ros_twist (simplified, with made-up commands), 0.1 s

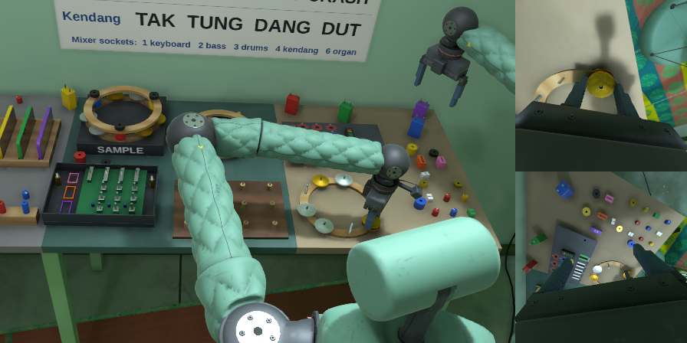R 922 -174 281, 0 0 -100, -68 -73 0, 110. L 646 -42 27, 0 0 -100, -91 41 0, 49. Base. Camera -487 271 1166, 74 1 -67, 10 -99 10

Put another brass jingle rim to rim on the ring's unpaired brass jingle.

right_twist: {linear: {x: 0.000, y: 0.000, z: 0.000}, angular: {x: 0.00, y: 0.00, z: 0.00}}
right_gripper: {position: 0.110}
left_twist: {linear: {x: 0.006, y: -0.005, z: -0.024}, angular: {x: 0.00, y: 0.00, z: 0.00}}
left_gripper: {position: 0.043}
cmd_vel: {linear: {x: 0.000, y: 0.000}, angular: {z: 0.00}}
